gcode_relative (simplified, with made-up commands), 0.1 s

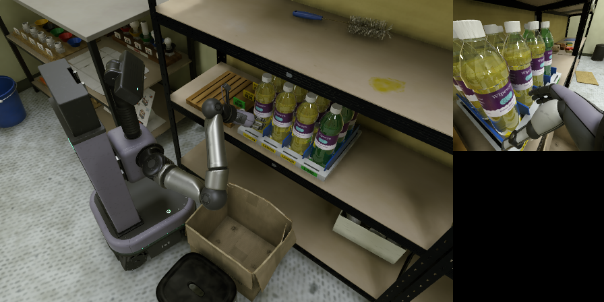R 431 -261 720, 65 41 -64, 45 -89 -11, 81, tips 13 -11 103, 18 89 104, 3 90 105, -11 90 102. Base. Camera -167 -947 1521, 39 55 -74, 82 -58 0

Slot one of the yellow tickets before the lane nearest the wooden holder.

G91 G1 X-3.3 Y23.4 Z-4.3 A-1.5 B1.8 C-1.5 S80.1
M100 (thumb) 0.0 3.6 0.2
M100 (index) -0.5 -3.5 0.5
M100 (middle) 0.1 -2.5 0.2
M100 (ring) 0.0 -2.1 0.0
